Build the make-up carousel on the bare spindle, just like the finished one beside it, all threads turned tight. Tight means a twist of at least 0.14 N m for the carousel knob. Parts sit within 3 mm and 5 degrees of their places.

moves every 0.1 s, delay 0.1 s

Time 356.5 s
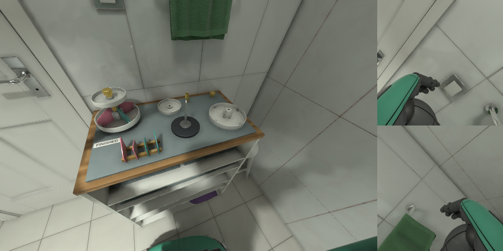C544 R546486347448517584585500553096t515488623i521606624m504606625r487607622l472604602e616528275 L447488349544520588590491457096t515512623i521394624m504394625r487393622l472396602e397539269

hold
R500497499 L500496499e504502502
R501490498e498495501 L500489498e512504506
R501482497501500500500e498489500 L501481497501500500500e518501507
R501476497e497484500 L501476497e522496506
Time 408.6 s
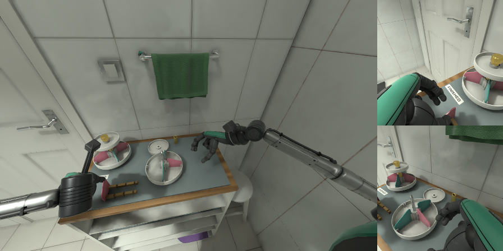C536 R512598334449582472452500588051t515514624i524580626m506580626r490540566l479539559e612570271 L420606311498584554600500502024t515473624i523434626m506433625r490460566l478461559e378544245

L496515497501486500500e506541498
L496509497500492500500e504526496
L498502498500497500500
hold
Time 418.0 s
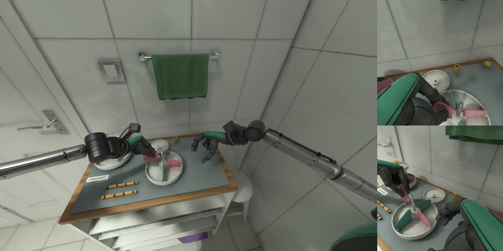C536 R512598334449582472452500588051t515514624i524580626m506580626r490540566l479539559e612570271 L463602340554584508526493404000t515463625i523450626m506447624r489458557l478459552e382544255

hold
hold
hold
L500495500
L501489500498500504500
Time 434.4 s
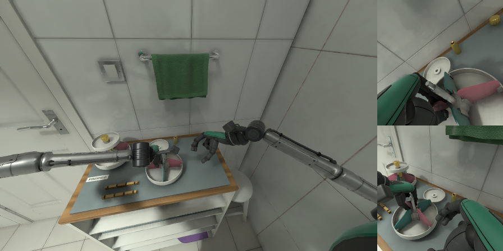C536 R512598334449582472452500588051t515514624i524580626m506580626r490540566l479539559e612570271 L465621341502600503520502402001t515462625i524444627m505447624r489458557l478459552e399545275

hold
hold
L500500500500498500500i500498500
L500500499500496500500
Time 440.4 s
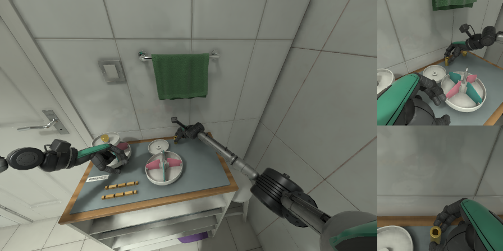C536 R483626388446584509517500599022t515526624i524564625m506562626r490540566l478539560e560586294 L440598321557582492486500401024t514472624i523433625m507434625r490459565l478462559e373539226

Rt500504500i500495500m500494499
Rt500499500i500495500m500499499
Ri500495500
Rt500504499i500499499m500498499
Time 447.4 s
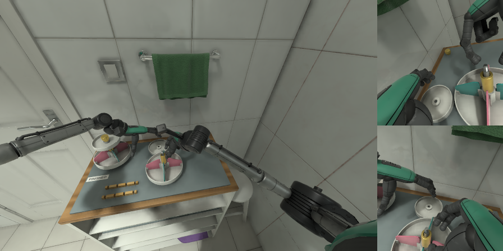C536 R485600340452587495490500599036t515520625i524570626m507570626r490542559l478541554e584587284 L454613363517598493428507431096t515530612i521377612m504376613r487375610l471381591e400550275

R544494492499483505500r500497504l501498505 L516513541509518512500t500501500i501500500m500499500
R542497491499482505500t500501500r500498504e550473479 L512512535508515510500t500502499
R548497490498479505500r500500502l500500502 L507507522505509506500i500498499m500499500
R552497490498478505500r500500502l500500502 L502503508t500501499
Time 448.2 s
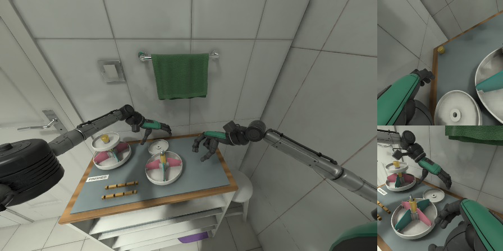C536 R512598334449582473452500588036t515521625i524572625m507572626r490540566l478539560e612570271 L458618378503600501414503449096t515531612i521376612m504375613r487375610l471381590e422553287

hold
hold
hold
hold
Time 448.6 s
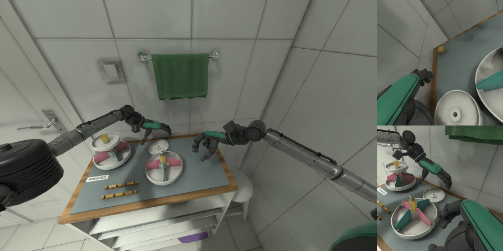C536 R512598334450582473452500588036t515521625i524572625m507572626r490540566l478539560e612570271 L458618377503600501414503449096t515531612i521376612m504375613r487375610l471381590e421553287

hold
L500509501t500497502i500503503m500504503r500504503l501504504
L501519501t500496503i500505504m500506504r500506504l501505505
L502525501t500496503i500506504m500506504r500506504l501505505
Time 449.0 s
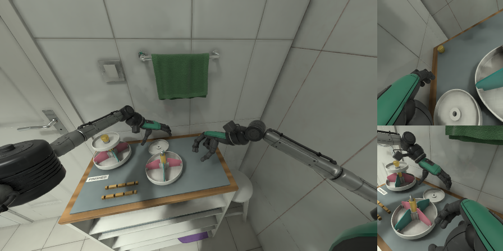C536 R512598334450582473452500588036t515521625i524572625m507572626r490540566l478539560e612571271 L459622378503600501414503449096t515529613i521378614m504378616r488378612l472384594e424555287

L501523501t500497502i500506504m500505504r500505504l500505504
L501521500t500498501i500505503m500505503r500504503l500505504
L500517501t500498501i500505503m500505503r500505503l500505503
L500513501t500497502i500505503m500505503r500506503l500505503
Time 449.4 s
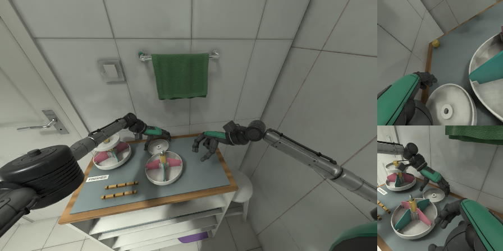C536 R512598334450582473452500588036t515521625i524572625m507572626r490540566l478539560e612570271 L459631378503600501414503449096t515525616i521385619m504385620r488384617l472391599e432559288

L501508501t500496503m500504503r500505503l500505503
L501505500t500495503i500504503m500505503r500504503l500504503
Lt500495503i500504503m500505503r500504503
L499500500t500496502i500505503m500505502r500505502
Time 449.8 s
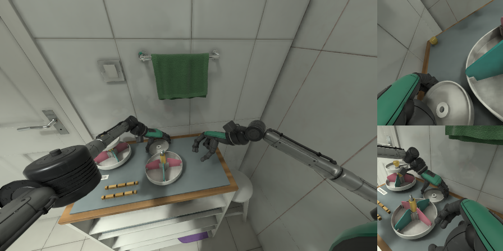C536 R512598334450582473452500588036t515521625i524572625m507572626r490540566l478539560e612570271 L459633378503600502414503449096t515520619i521389622m504391624r488390620l472396602e438560289

Lt500499500i500501500m500505501r500506501l500501501
Lt500493502i500506502m500501500r500506500l500502501
Lt500485504i500510503m500503500
Lt500477506i500514505m500505501
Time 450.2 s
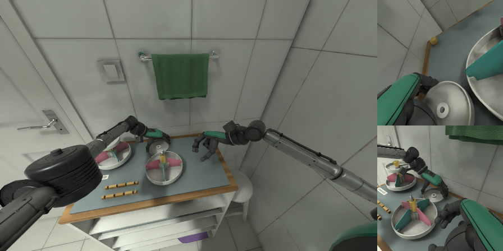C536 R512598334450582473452500588036t515521625i524572625m507572626r490540566l478539560e612570271 L459633378503600502414503449096t516518620i521389622m504392625r488397621l472398604e439559289

Lt499477505i499516505m500507501r500503501
L500499500r500504501e493500499
L500490500t499479504m500508501r500505501e472497496
L500480499500499500500t498480504i499517505m500509501e459492495
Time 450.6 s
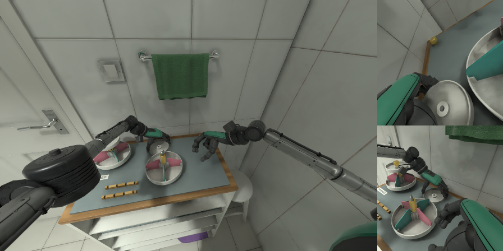C536 R512598334450582473452500588036t515521625i524572625m507572626r490540566l478539560e612570271 L459631378502600501414503449096t516516621i521389622m504391624r487396621l472398604e434559289

L500472498500497500500
L501464495500492500500
L503456493500487500500
L505451487500484500500
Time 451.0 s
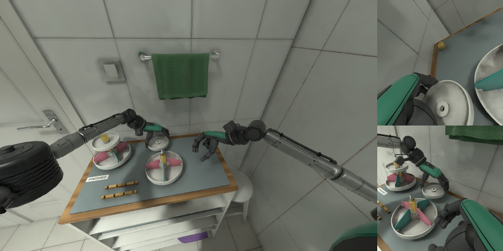C536 R512598334450582473452500588036t515521625i524572625m507572626r490540566l478539560e612570271 L459617377502600502420502440096t516516621i521389622m504391624r487397621l472398604e416551285

L508449482500482499500t497481503i500517505r501505501e462458486
L509448477500481499500
L511449474499480499500
L513459470499482499500
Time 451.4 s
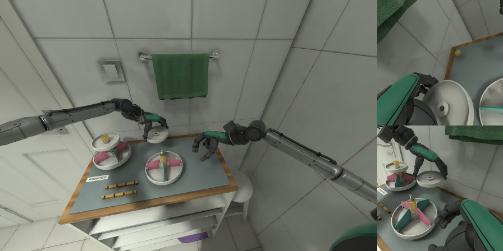C536 R512598334450582473452500588036t515521625i524572625m507572626r490540566l478539560e612570271 L462597369501600503438503421096t516516621i521389622m504391624r487396621l472398604e402534278

L515471465499485500500
L517486459499488500500t496482503r501506501e487475486
L518497456499490500500e489482486
L517505458499493499500e491490489
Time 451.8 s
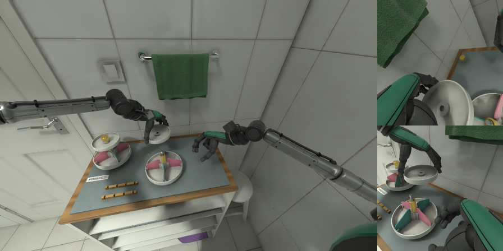C536 R512598334450582473452500588036t515521625i524572625m507572626r490540566l478539560e612571271 L468589353501600504454504411096t515516621i521389622m504391624r487396621l472398604e397523272

L514510465499495499500
R500499500 L510510476499497500500
L506511486
L503508494
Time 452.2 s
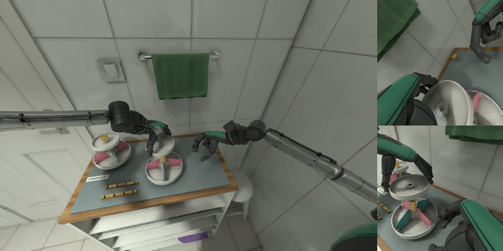C536 R512597334450582473452500588036t515521625i524572625m507572626r490540566l478539560e612570271 L473593342501600503458503409096t515516621i521389622m504391624r487396621l472398604e395523270

L501504498
hold
hold
L501502499t497483503i499517505r501507502
L501504499500500501500
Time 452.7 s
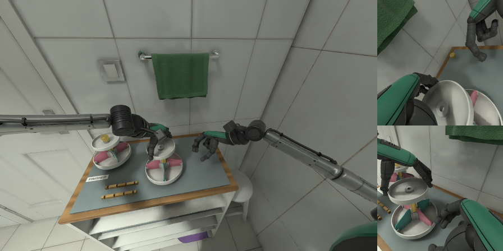C536 R512597334450582473452500588036t515521625i524572625m507572626r490540566l478539560e612570271 L473594342501600503458503409096t515516621i521389622m504391624r487396621l472398604e395523271

L501506499
L500506500m501510501r501506501
L500507499
L500507499
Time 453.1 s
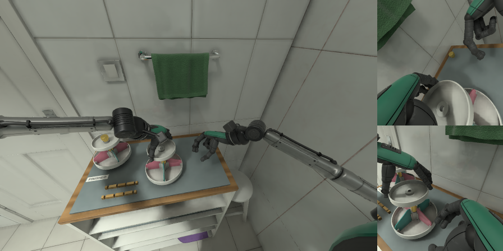C536 R512598334450582473452500588036t515521625i524572625m507572626r490540566l478539560e612570271 L473597341500600503458502409096t515516621i521389622m504391624r488397622l472398604e395524271

L500505500
hold
L500499500
hold
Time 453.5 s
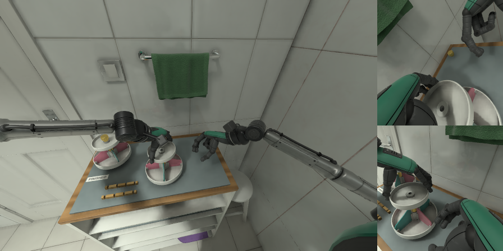C536 R512597334450582473452500588036t515521625i524572625m507572626r490540566l478539560e612570271 L473599341500600503458502409096t515516621i521389622m505391624r488397621l472398604e395525272

hold
Lt498484503i498518505m500510502
L500502500
L500507500
L500511500
L500512500e503502503
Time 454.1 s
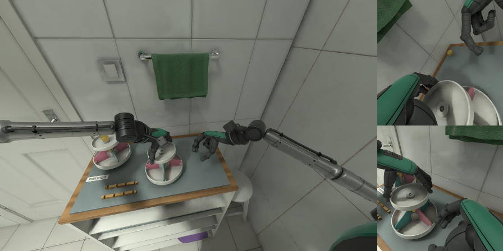C536 R512597334450582473452500588036t515521625i524572625m507572626r490540566l478539560e612570271 L473601341500600503458502409096t515516621i521390622m504392625r488397621l472398604e396526272

L500509499e502501502
hold
hold
hold
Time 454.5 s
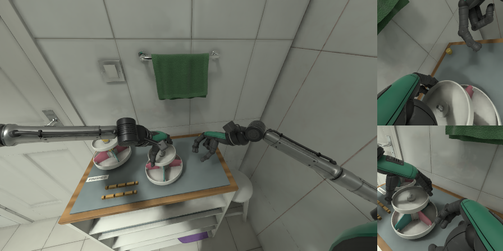C536 R512598334450582473452500588036t515521625i524572625m507572626r490540566l478539560e612571271 L473604341500600503458503409096t515516621i521390622m504392625r487397621l472398604e396527272

hold
R503506523501507493500t500495500i499505500m500506500 L500501500t499492502i500508503m500505501r501503501
R505513547502514487500t500494500i499506500m500507500 Lt499500500i500501500m500500501r500501500
R505517561503518483500 L500500500t500501499i500499499m500499499r500499500l500499499
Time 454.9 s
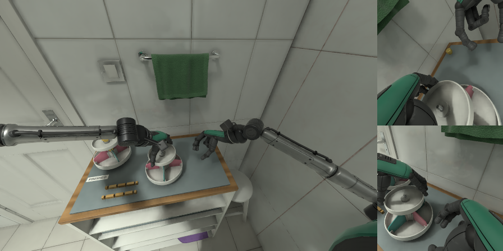C536 R513600343455586478461503592044t515517625i524576625m507576626r490540566l478539560e607573276 L473604342500600503458503409096t515517620i521388622m504391625r487396621l472398604e396527273

R505518562503519482500i500502500 L500497500t500502499i500499499m500499499r500499500l500498499
R506518561503519482500 L499487499500499500500t500502499i500498499m500498498r500498500l500497498
R506517560503519482500 L495477497500498498500t500502498i500497498m500497498r500497500l500497498
R506517560503519482500 L476480487496495489500t500506496i500492494m500491493r500489495l500490493
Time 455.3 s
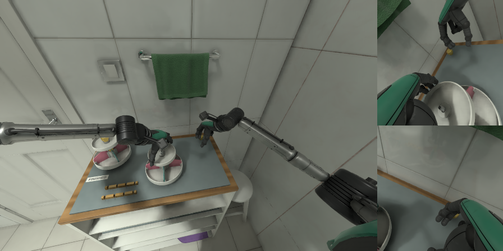C536 R516608369473596490486506599048t515515625i523578625m507579626r490540566l478539560e592576289 L473599341501600503459503409096t515520619i521386620m504388623r487393621l472396602e395525271

R505518560504518482500 L456491476493491479500t502508495i500492494m500490493r500486491l500489492e457508448
R504518560504518482500 L444500470491488474500t499506497l500490493
R503517556504517483500 L443503469491487473500t500503498r500493495l500494495
R503511537503512489500 L444504469490487472500
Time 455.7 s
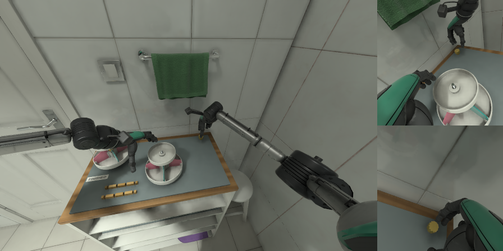C536 R520615394495600498512502599048t515515625i523578625m507579626r490540566l478539560e571572302 L454597330533594495474504403096t515527614i521379614m504379616r487380613l472383593e378531246

R502505515502505495500 L446504470491488473500i500501500
L464502479494492482500
hold
L499500499
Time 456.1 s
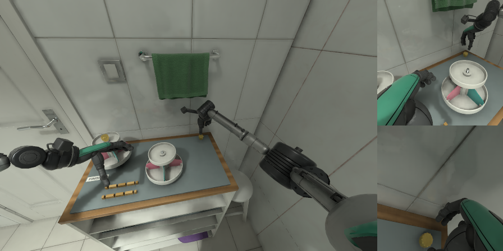C536 R520616398500600500516500599048t515515625i523578625m507579626r490540566l478539560e566570304 L440597322557582493487501401096t515528614i521380614m504378616r487378612l472382591e373537228

hold
hold
hold
hold
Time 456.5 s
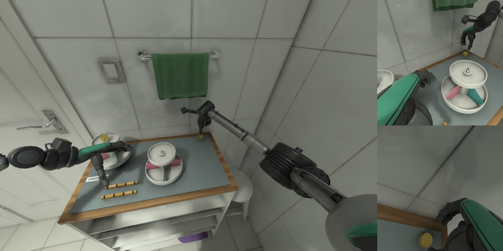C536 R520617397500600500516500599048t515515625i523578625m507579626r490540566l478539560e566571303 L440598321557582492487500401096t515528614i521380614m504378616r487378612l472382591e373537227

R500499499
hold
hold
R501509500t500503500i500498500m500497500
R503517499t500506500i500495500m500494500
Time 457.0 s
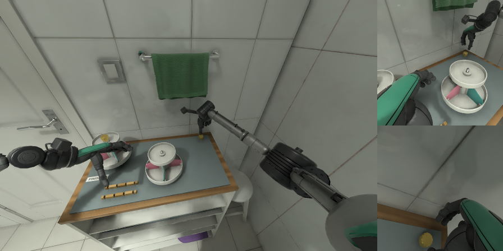C536 R520617397500600500516500599048t515515625i523578625m507579626r490540566l478539560e566571303 L440598321557582492487500401096t515528614i521380614m504378616r487378612l472382591e373537227

R503522499
R502521499t500505500i500495500m500494500
R500519499t500504500i500495500m500494500
R500516500t500504500i500495500m500494500
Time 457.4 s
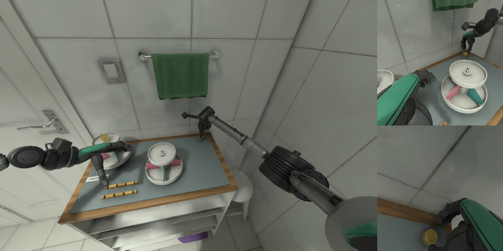C536 R521626397500600500517500599035t515522625i523572625m507571626r490540566l478539560e565574302 L440598321557582492487500401096t515528614i521380614m504378616r487378612l472382591e373537227

R500511500t500505500i500495500m500494500
R500508500t500505500i500495500m500494500
Rt500505500i500495500m500494500
R500502499t500502499i500499500m500498499
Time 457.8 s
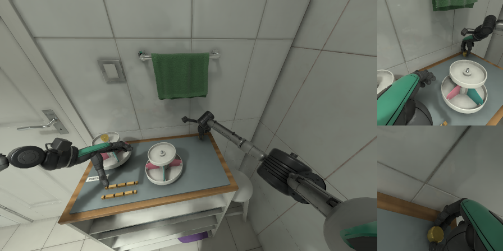C536 R521630397500600500516500599025t515525625i524566626m507565626r490540566l478539560e564574302 L440598321557582492487500401096t515528614i521380614m504378616r487378612l472382591e373537227

Rt501512497i499496499m499495498r500500498l501500499
Rt502523493i499491497m499490495r500500497l501500497
Rt503530490i498487496m499487494r500500497
Rt503528490r500500497l501500497
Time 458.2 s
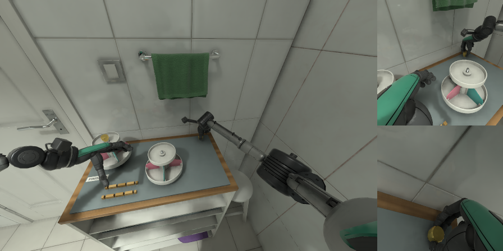C536 R521630397500600500516500599022t515527624i524565625m506563625r490540564l479539558e564575302 L440598321557582492487500401096t515528614i521380614m504378616r487378612l472382591e373537227

R500498500t502528489i498486495m500486494r500500497
R500486498500498500500r500500497l500500498e507494502
R500471495500495500500t502528490r500500497l500500498
R499460483500486500500
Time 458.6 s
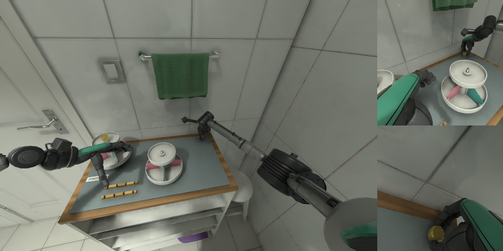C536 R521627396500600500515500599022t515528624i523565625m507563625r490540561l479539555e567573302 L440598321557582492487500401096t515528614i521380614m504378616r487378612l472382591e373537227

R497458470500476500500r500501497l500501498
R497458462500470500500
R496457461500468500500
R496458460500467500500r499501498l500501498
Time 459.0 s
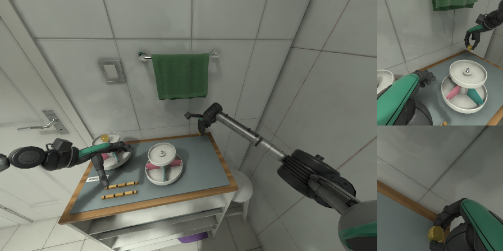C536 R520610385500600501482499598022t515528624i524565625m507563625r490541558l479540553e583572297 L440598322557582492487500401096t515528614i521380614m504378616r487378612l472382591e373537228

R495459461500467500500e531484492
R492462459499466500500
R487465457499465500500r500502499l500501499
R480472455499464500500
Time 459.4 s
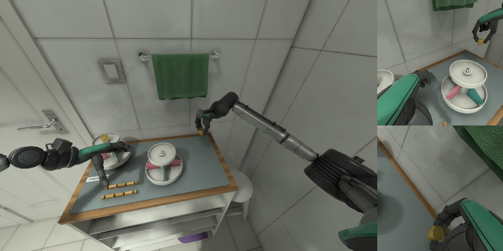C536 R517594368500600501439500579022t515528624i524565625m507563625r490542556l478541551e594566294 L440598322557582492487500401096t515528614i521380614m504378616r487378612l472382591e373537227

R473480454499464500500
R468489455499465500500
R464496457499466500500
R459500461499464501500
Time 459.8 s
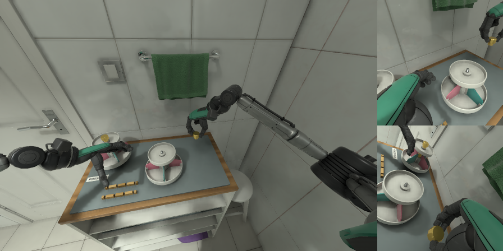C536 R506588349501600500409501541022t515528624i524565625m507563625r490543555l478542551e592566296 L440598322557582492487500401096t515528614i521380614m504378616r487378612l472382591e373537227

R456501468500462501500
R455503490500461500500
R455505512500461500500
R460507519499460500500
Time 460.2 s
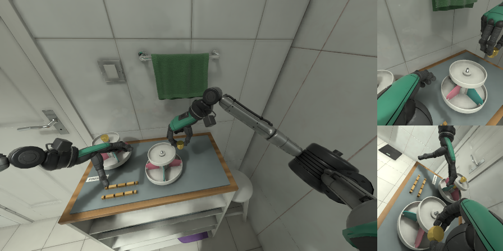C536 R489589341500600500401500488022t515528624i524565625m507563625r490543555l478542551e573566304 L440598322557582493487500401096t515528614i521380614m504378616r487378612l472382591e373537228

R467507513500458500500
R475505498501457500500
R481505486501458500500e456480506
R487507484501471500500e475485503
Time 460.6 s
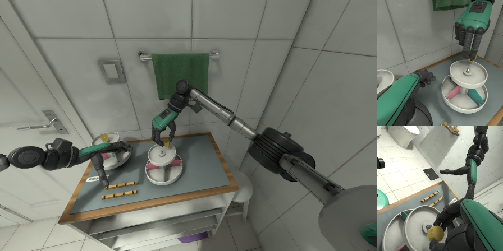C536 R476591343500600499425500434022t515528624i524565625m507563625r490543555l478542551e550559309 L440598321557582492487500401096t515528614i521380614m504378616r487378612l472382591e373537227

R492508489501486500500e489494501
R496506495e497500499
hold
R500500500
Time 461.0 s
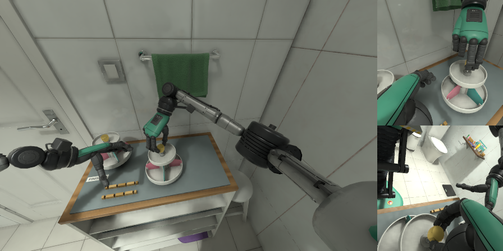C536 R473594340500600500439500421022t515528624i524565625m507563625r490543555l478542551e547557309 L440598322557582493487500401096t515528614i521380614m504378616r487378612l472382591e373537227

hold
hold
hold
R501500500
hold
